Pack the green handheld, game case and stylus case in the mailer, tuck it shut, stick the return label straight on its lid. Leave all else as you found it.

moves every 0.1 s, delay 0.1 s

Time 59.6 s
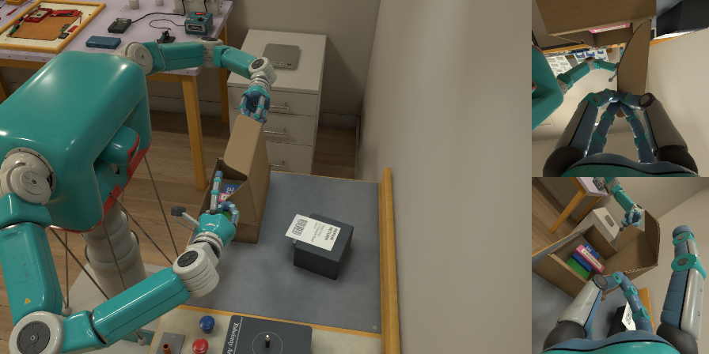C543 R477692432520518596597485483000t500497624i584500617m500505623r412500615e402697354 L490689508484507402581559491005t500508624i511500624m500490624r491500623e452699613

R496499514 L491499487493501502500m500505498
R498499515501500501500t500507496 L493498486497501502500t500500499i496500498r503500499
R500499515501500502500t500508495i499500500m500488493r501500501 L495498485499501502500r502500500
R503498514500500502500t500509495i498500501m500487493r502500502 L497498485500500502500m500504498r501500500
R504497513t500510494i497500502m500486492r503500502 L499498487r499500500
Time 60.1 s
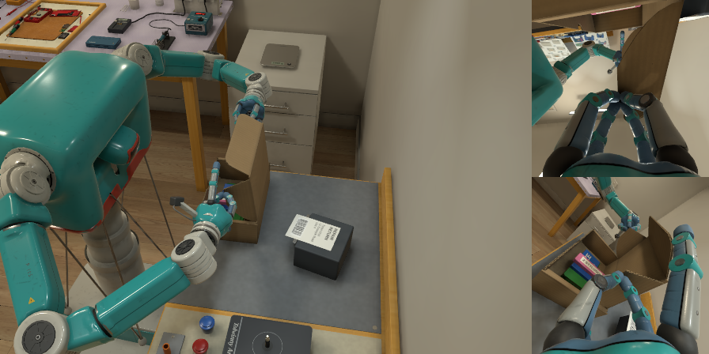C543 R477692440519517597598487483000t500497624i583500618m500505623r411500615e405698355 L487689500483500401578561486003t500509623i509500623m500492623r492500623e454703609

R502498508500500501500i495500503 L499498492i499500500m500501500r499500500
Rr503500502 Lm500499500
Ri497500501r504500502
Rt500507496i497500502m500490495r505500503 Li499500500r501500500
Rt500503497i499500500m500495497r502500501
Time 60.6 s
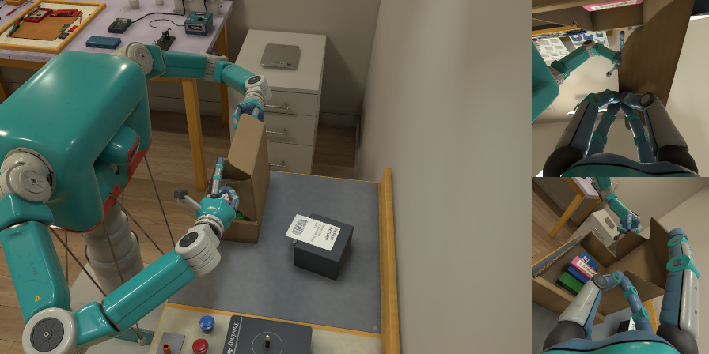C543 R478691441519517597598488483000t500497624i579500621m500505623r416500618e406698356 L487689498483500401578561486004t500509623i509500623m500491623r491500623e455703608

Ri504500498m500496497
Ri506500496r498500498
R499498498i507500496r497500498 L499499503t500505500i505500500m500495500r495500500e497503501
R498498492500499500500t500503498i505500497 L499500512500499500500t500506500r494500500e492503506
R497498486500498499500 L500499519t500507500r493500500
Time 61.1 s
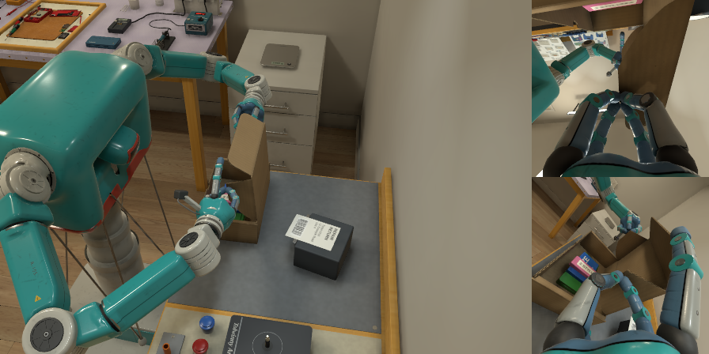C543 R478691441519517597598488483000t500496623i584500618m500505623r416500617e405697356 L487689499483500401578561487007t500510623i510500623m500490623r490500623e453704609

R497498483499497496500i502500499m500496498r499500499 L503499522t500505500
R499497482498497491500t500503498i502500499m500497498r499500499 L506498521t500504500i504500500m500496500r492500500
R502497480498496485500t500498499i505500497m500501499r495500497 L509498521500502499500t500502500
R504496481497494482500t500492500i508500494m500507500r492500494e503502502 L511498518500503498500t500504500i506500500m500494500r494500500
R507496485497493483500t500488500i508500493m500511501r491500493e509500504 L514497511501505498500i505500500r498500500
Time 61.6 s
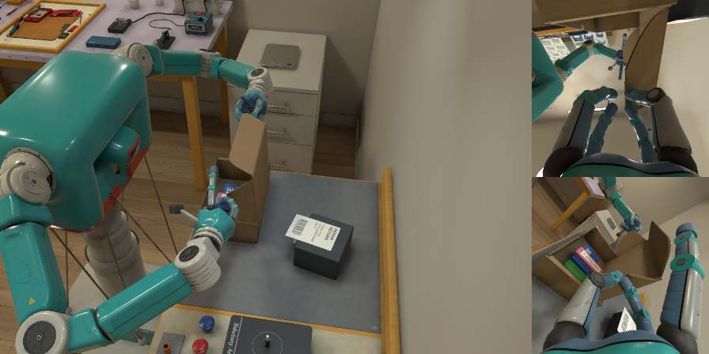C543 R478691430515517597595471490000t500494623i589500615m500506622r411500615e404699355 L491689511482500402578561486020t500517623i516500623m500484623r481500623e450703613

R510495490498492485500t500491501i505500496m500509502 L515496504501506499500t500506500i507500500m500493500r496500500
R513495494499491489500t500492500m500509501r498500498 L516496499501507499500
R515494498499491491500t500494500m500507500r498500498 L517496497501508498500t500506500i507500500m500493500r494500500
R516494499498491492500t500494500i503500497m500507500 L517495496501508498500
R515494500498491493500t500495500m500506500 L514496494501508499500t500506500i507500500m500493500r494500500
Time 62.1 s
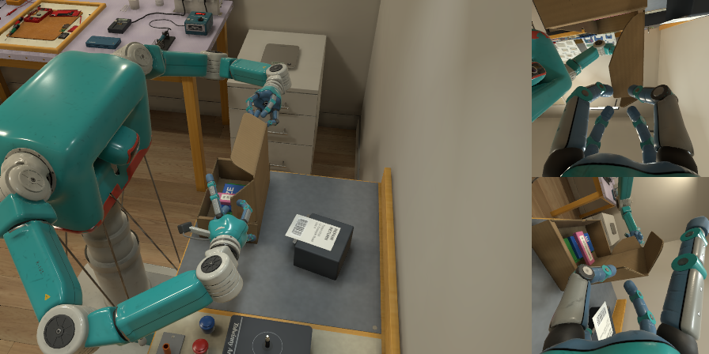C543 R485689426502518598585448508026t500480623i595500610m500519623r409500613e416698362 L500688512468502405577559476037t500525623i525500623m500475623r475500623e460701604

R512494504499492495500t500495500m500506500 L508497490502508499500t500506500i506500500m500494500r494500500
R509495508499492498500t500494500i503500497m500506500 L502498486502508499500t500506500i506500500m500494500r494500500
R506496512499492500500m500505500 L500498485501508499500t500507500i507500500m500493500r493500500
R504496515499493501500t500495500i503500497m500505500 L499499484501507499500i506500500m500494500r494500500
R503497515499495501500i503500497m500504500 L498499484501505499500
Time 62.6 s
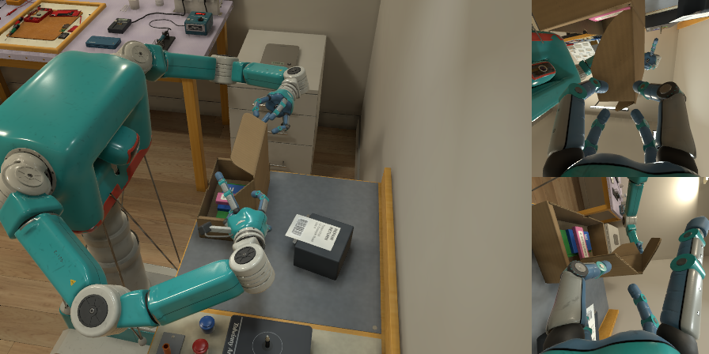C543 R490687430488519597581445521040t500473623i594500610m500526623r410500614e428694370 L502687506455505411574558466053t500534623i533500623m500467623r467500623e468698592

R502497515500496501500 L496498484501503499500
R502497516500496501500 L496498485
R501497516500497500500 L496498486500501500500t500499500i497500499m500503500r503500500
R501498515 L495497487t500495499i491500498m500508498r508500498
R500499513500499499500t500501500i502500498m500497499r494500495 L493498489500500498500t500492498i486500497m500513497r513500497
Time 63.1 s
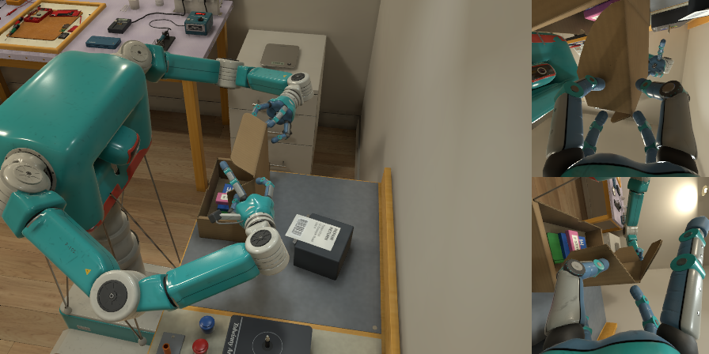C543 R491686438481520596580446527046t500470623i594500610m500529623r410500614e433693376 L501687498451506413573558463057t500535623i535500623m500465623r465500623e471698587

R497499511500500497500t500505499i500500499m500492498r496500496e501499500 L489499495499500494500t500492498i486500497m500512497r512500497
R494499509500500494500t500508498i497500502m500489497r499500500 L486501500498500490500t500502501i502500501m500496501r498500501
R489501506499500491500t500510497i495500504m500488496r504500503 L483502502497500488500t500504502r495500502
R485502504499500488500t500501500i502500498m500504501r497500497 L482503502497500486500i509500502r494500502
R483503503499500487500t500498501 L482505502497500483500i507500502m500496501r495500502
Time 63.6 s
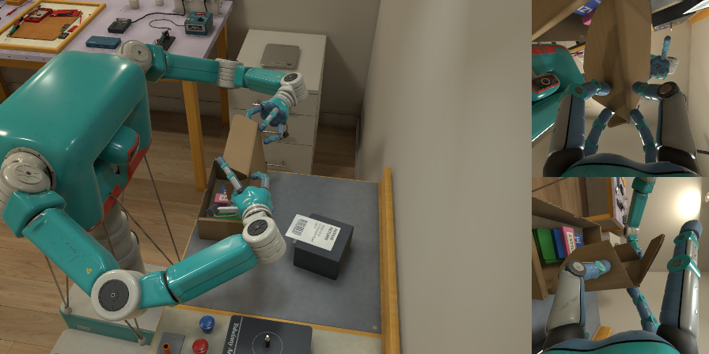C543 R488687443482523596574438528032t500475622i588500615m500520621r409500613e430695374 L495688496452511413581545462049t500532623i530500622m500469622r468500623e469699591

R482504503498500486500t500497502i506500495m500509503 L482507503497500481500i506500502r497500501
R481507503497500483500t500497502i505500496m500505502 L482509503496501480500
R481509503497500481500m500502501 L483510503496501480500
R482510503498500481500 L484511503496500481500r502500499
R483511503498500482500i503500497m500499500 L487511504497500482500i501500500r503500499
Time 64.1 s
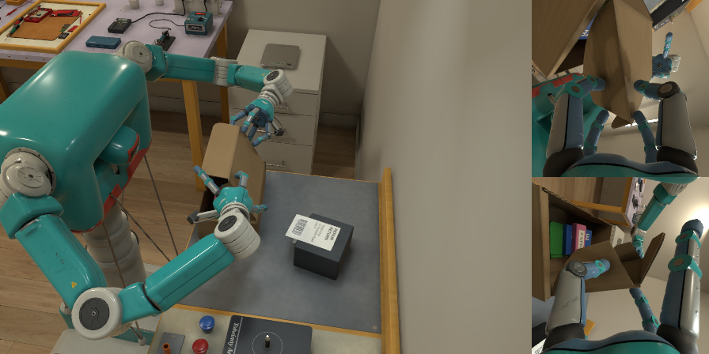C543 R479691444491532594551420532044t500471624i592500612m500529623r404500608e421701367 L486693497459523412591512460053t500533623i536500624m500467623r462500624e463702598

R485512502497500483500i503500497 L489510505497500483500i500500499r505500499
R487512501498500483500i503500497 L491508503497500487500i499500500r505500499
R488511500498500484500t500500499i504500496e483508492 L495504502i498500500r506500499
R490509500498500488500 Li498500500
R494504501499500494500 L499499500500500499500
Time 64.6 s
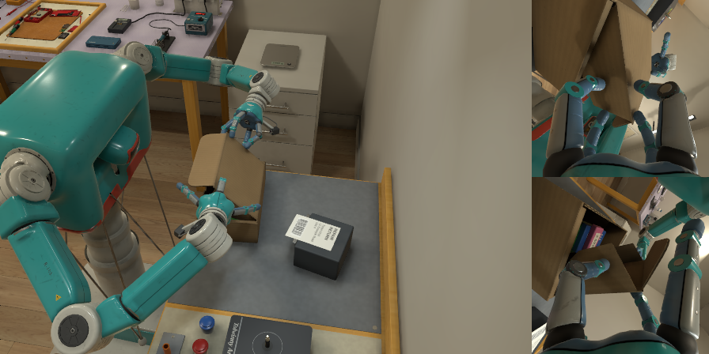C543 R472699444503537593522409536045t500472623i592500612m500530624r404500608e412705363 L482698499464528411591490460053t500533623i535500624m500467623r467500623e460704602

Rt500501500m500497499 Li498500499r501500500
Lr499500500
hold
R499500501501500501500t500498500m500499498 L500497504t500503500i502500500m500497500r496500500
R498501501501501504500t500497500 L502495512i503500500
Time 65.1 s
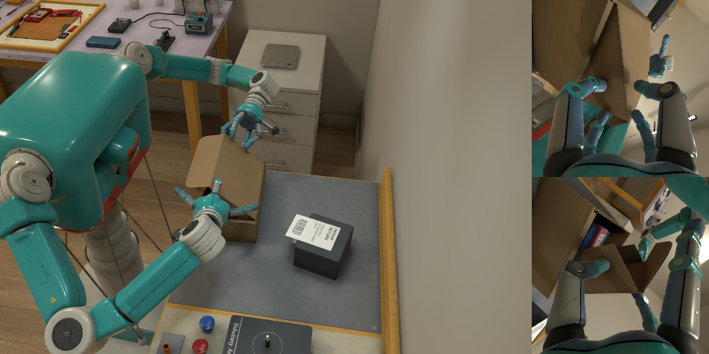C543 R471699444503537593521409536045t500472623i592500612m500530624r404500608e411706363 L482698499465529411591489460053t500533623i533500623m500467623r467500623e460704602

R498501501502501507500t500493500m500502498 L502491518502499501500t500505500i505500500m500495500r495500500
R497501501502501508500t500493500m500502499 L501484516508498503500r496500500
R497502501503502507500t500491500m500505500 L499476509515495505500t500505500i506500500m500495500r494500500
R497502500503502507500t500493500m500505500 L496468498521493507500t500504500m500496500
R497501501502502507500t500491500m500507500 L495464491526491509500t500506500i506500500m500494500r494500500
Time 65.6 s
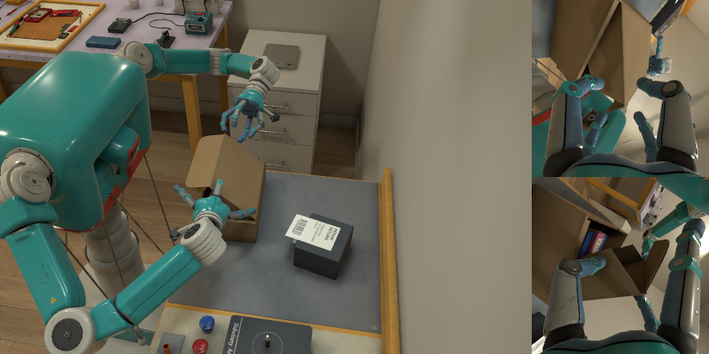C543 R470700445501534594533411531059t500463623i592500612m500535622r404500608e410707363 L483690505468541415594501465064t500539623i539500623m500461623r461500623e463689606

R498501501502502507500m500506500 L495464488528490509500t500504500
R497501501503501507500t500492500m500508500 L495466487528490509500t500505500i506500500m500494500r494500500
R497502501503501508500m500506500 L494470485528490509500i504500500r496500500
R498502501502502508500t500496500m500508500 L493475481528489508500t500505500i506500500m500494500r494500500
R498501500502502507500t500500501 L490480475527486505500t500504500i504500500r496500500
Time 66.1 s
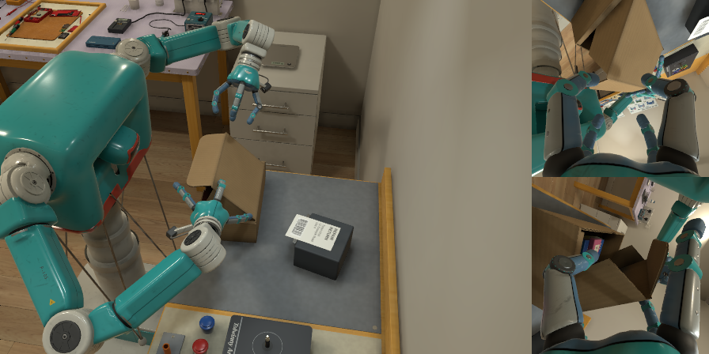C543 R469702445500529596547416526080t500453623i592500612m500546622r404500608e409709363 L480673498470574440595531491078t500545623i546500623m500454623r454500623e475660590

R497501500502501505500t500499500m500507500 L487486470526484502500t500506500i506500500m500494500r494500500
R498503500501500503500 L486494468526483501500i504500500r496500500
R499505500500500501500t500496500m500506500 L487503468526482500500t500506500i506500500m500494500r494500500
R499507500r499500499 L488511469525482498500i504500500m500496500r496500500
R499508501m500502501 L490517473523482496500t500505500i505500500m500495500r495500500
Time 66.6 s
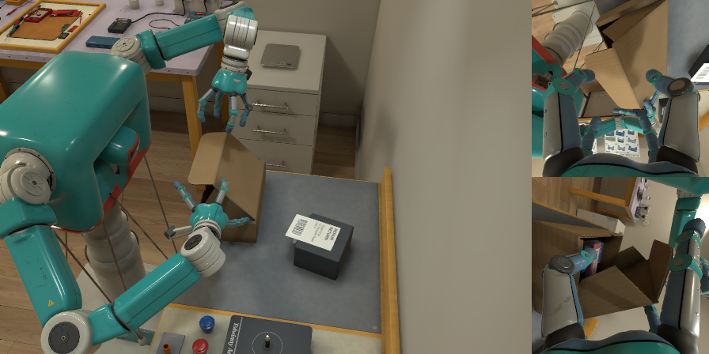C543 R469703445500527596552418523092t500450623i592500612m500556622r405500609e407710363 L474671482480595475589528536093t500553623i553500623m500447623r447500623e478641560

R499507501m500499501r498500499 L492521478521482495500
Rt500502500m500495501 L493524484517485496500
Rt500506500i503500498m500488501r501500501 L494525491509492498500
Rt500511499i501500500m500480500r504500503 L495524496503498496500
Rt500516498i497500502m500471498r505500504 L495520500499500490500
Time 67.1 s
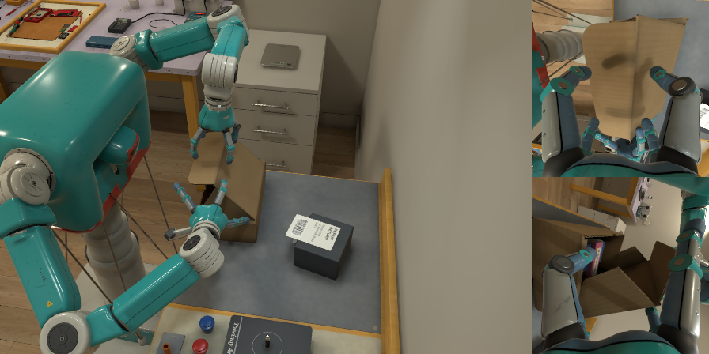C543 R469704445501528596550417524089t500453623i593500612m500556623r407500611e407710363 L470684473489599501578508563100t500557623i556500623m500443623r444500623e476639544

Rt500511498i494500504m500476498r505500504 L495516501498500485500
Rt500488501i503500497m500505500r496500497 L497516501498500483500
Rt500484501i506500495m500512500r497500497 L501516500498501483500
Rt500484500m500514499r495500495 L504515500498501487500
Rt500494499i505500496m500507499r495500495 L507515500499500491500
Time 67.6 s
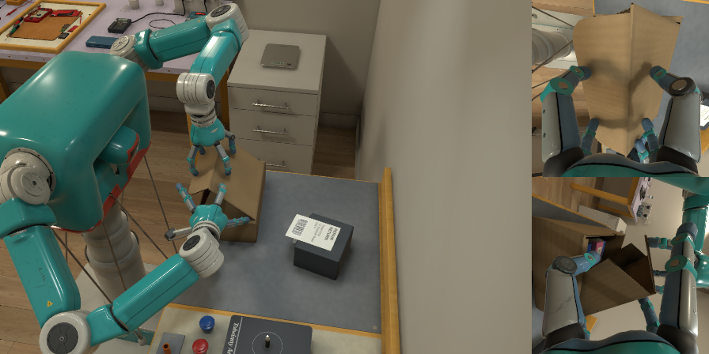C543 R469704445501528596550417524084t500451624i590500614m500549624r407500611e407710363 L469694472517598498577488562101t500557623i557500623m500443623r444500623e476637544

Rm500501500r494500495 L508516500499500493500
Rt500495499i503500497r494500494 L508516499m500501500
Rt500495500i503500497r494500494 L508516499
Rt500495500i503500497m500499500r495500495 L507516500500500499500
Rt500494500i502500498 L502515500500500498500i498500501
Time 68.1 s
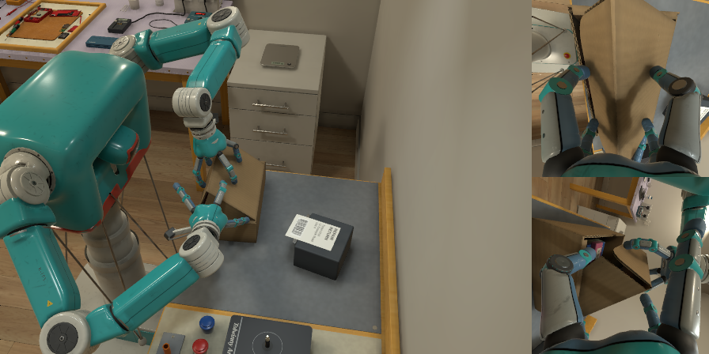C543 R469703445501528596550417524089t500450623i592500612m500552623r406500610e407710363 L473703472525597497576482563101t500557623i558500623m500442623r443500623e477641543

R500503501t500498500i505500496r497500497 L497514501500500498500m500502501
R500497501t500504500i504500497m500492500r499500500 L494513501t500499500
R500490500t500508500i501500499m500488500r502500502 L493511501501500504500t500498500m500503501r503500501
R499483500t500510500i498500501m500487500r504500503 L494507501502500511500t500497500i496500500m500505500r506500501
R499482497t500512499i496500503m500487498r505500504 L495505501502501517500t500493501i490500501m500510501r512500502
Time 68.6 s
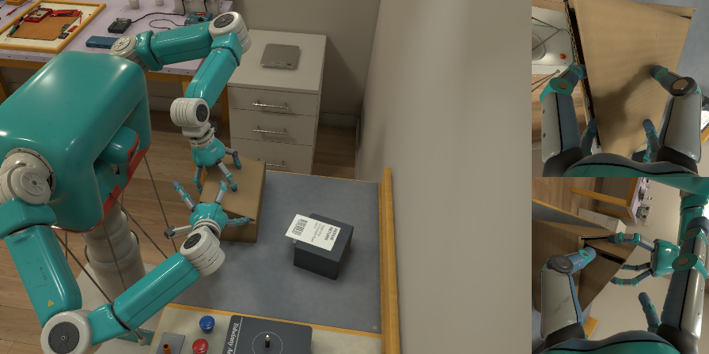C543 R469700445499528596553418524076t500454623i593500612m500543623r406500611e409708363 L472708472522597498576484563102t500558623i558500623m500442623r440500622e478644543

R498487489t500514498i495500504m500486497r505500504 L496506500502501519500t500491501i487500501m500513501r516500502
R499492481498500497500t500512499i495500504m500489498r505500504e494490491 L497507500503500518500i489500501r515500502
R502495479493498491500t500497501i506500495m500506501r495500496 L497509500503500515500m500510500
R506496482487497484500t500496502i507500494m500507502 L498511500502501511500i492500500m500509500r514500501
R509497485483496479500t500495501 Lt500504500i506500499m500494499r499500500
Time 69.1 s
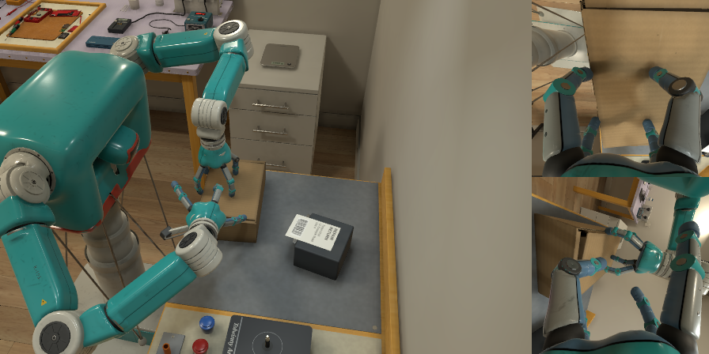C543 R469696437500535594544416531056t500464622i591500613m500534622r409500613e408702359 L470711472498600499578502563087t500551624i550500624m500450624r447500624e480650544

R509498488481496477500t500502500m500499500 L499502502t500507499i508500499m500491499r495500500
R510499489481496476500m500498500 L499493502t500508499i508500499r495500500
R510498489481495475500t500505500m500495500 L502484505t500502499i501500499m500499499r498500500
R509498489480495476500t500503500m500496500 L509477514t500498500i498500500m500501500r501500500
R508499490480496476500t500501500m500499500 L514479526500500500500t500494500i495500500m500504500r504500500
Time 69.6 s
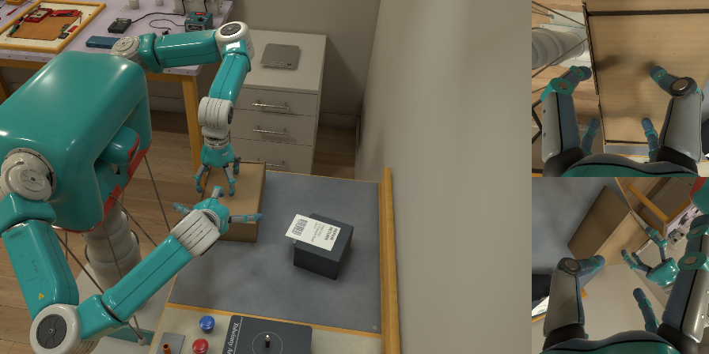C543 R475696429515562577502422563056t500466623i596500608m500535623r404500609e411693357 L471707474495600500578504562098t500557623i556500623m500445623r444500623e480648547

R509499490481496476500t500501500m500499500e495486493 L520487536500500499500t500496500i498500500r501500500
R509499489481496476500t500506498i498500502m500492498r502500501 L524494541500500499500t500493500i492500500m500509500r508500500
R509499489480496476500t500505500i501500500m500496500r499500500 L525497543500500499500t500498500i496500500m500504500r505500500
R508500490479494478500m500496501 L525497543500500499500t500498500i495500500m500506500r505500500
R509499490477491485500t500502501m500498501 L525497542500500499500t500499500i497500500m500503500r505500500
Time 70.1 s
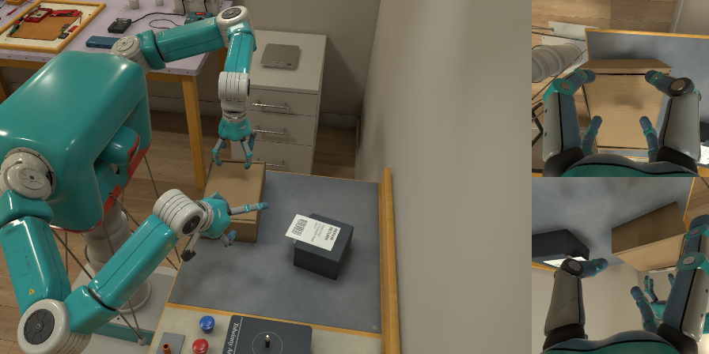C543 R481697423542574552467459585045t500471622i596500608m500529622r405500609e408686354 L484702495497600500578502562085t500550623i549500623m500452623r450500623e479647570

R510499489474490491500t500504501m500496501 L524497540500500498500t500498500i495500500m500505500r505500500
R511499490472490493500t500504500m500495500 L521497536t500497500i495500500r505500500
R510499490471490494500t500505500i501500499m500495500 L517497528t500491500i490500500m500509500r510500500
R509499489471490494500t500505500m500494500 L511498519t500488500i488500500m500512500r512500500
R509500489471489494500t500505500m500495500 L506498511500500499500t500488500i488500500m500512500r512500500
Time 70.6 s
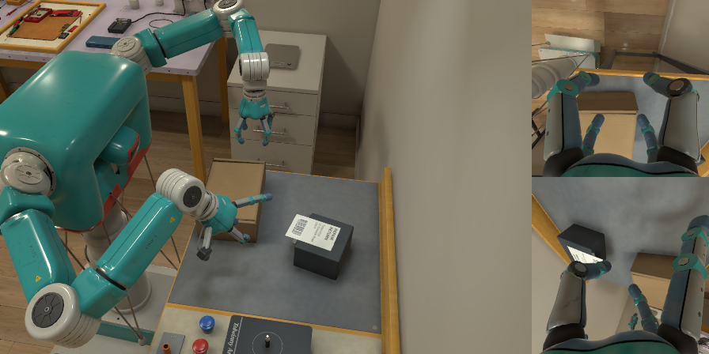C543 R488697416548586520447511584035t500476623i595500610m500524623r404500608e417676357 L495701514499600500578501562072t500544623i541500623m500459623r458500623e475648584

R510500490471489494500t500503499i501500499m500495498 Lt500488500i488500500m500512500r512500500
R510500490472489494500t500502500m500498500 Lt500489500i495500500m500505500r505500500
R509500490472489494500t500504499m500494498r501500501 L499499500t500495500i495500500m500505500r505500500
R508500490473490494500t500508497i499500501m500489496r504500504 Lt500496500i497500500m500503500r504500500
R507500491477492495500t500500501i502500498m500500501r499500500 Lt500496499i492500498m500508498r509500498
